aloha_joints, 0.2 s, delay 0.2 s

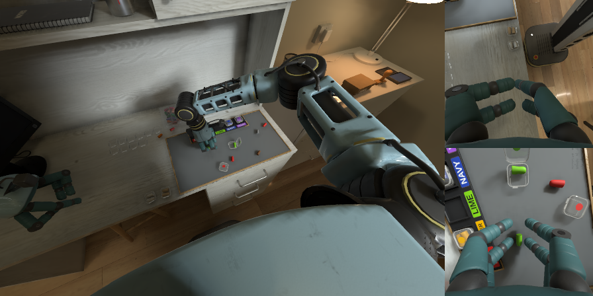R joints 91 20 -111 87 90 -85 -98, 466 -112 36, -7 -25 -96, -97 26 0, 18, tips 19 -17 131, 19 17 131, -19 17 131, -19 -17 131. L joints 119 94 -117 123 -67 84 -161, 347 296 163, -7 -42 -91, -99 17 -1, 0, tips 1 0 133, 19 -13 105, -19 -13 106, -19 12 106. Torso joints 623. Base. Head -22 57. Camera 118 -25 559, 50 -20 -84, -37 -93 0
[2.077, 1.647, -2.050, 2.150, -1.177, 1.459, -2.819, 0.00, 0.001, 0.000, 0.133, 0.019, -0.013, 0.105, -0.019, -0.013, 0.106, -0.019, 0.012, 0.106, 1.587, 0.354, -1.934, 1.513, 1.566, -1.475, -1.718, 0.16, 0.019, -0.017, 0.131, 0.019, 0.017, 0.131, -0.019, 0.017, 0.131, -0.019, -0.017, 0.131, 0.623, 0.000, 0.000, 0.000, -0.383, 0.996]

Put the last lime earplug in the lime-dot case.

[2.077, 1.647, -2.050, 2.151, -1.177, 1.459, -2.818, 0.00, 0.001, 0.000, 0.133, 0.019, -0.013, 0.106, -0.019, -0.013, 0.106, -0.019, 0.013, 0.106, 1.569, 0.353, -1.941, 1.508, 1.548, -1.453, -1.733, 0.06, 0.019, -0.012, 0.131, 0.019, 0.012, 0.130, -0.019, 0.013, 0.132, -0.019, -0.012, 0.130, 0.623, 0.000, 0.000, 0.000, -0.382, 0.996]
